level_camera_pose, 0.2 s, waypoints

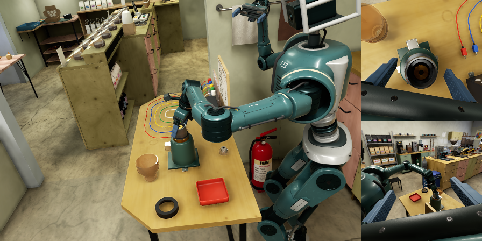R 267 277 1321, -53 7 -85, -84 -21 50, 110. L -82 628 1000, -34 93 16, 44 0 90, 94. Base. Camera 798, -6 51 86, 99 12 0
R567569580447507415416479550110 L480657500466593516544500590094 B500500500

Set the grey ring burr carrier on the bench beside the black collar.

L479660500466593516544500590094
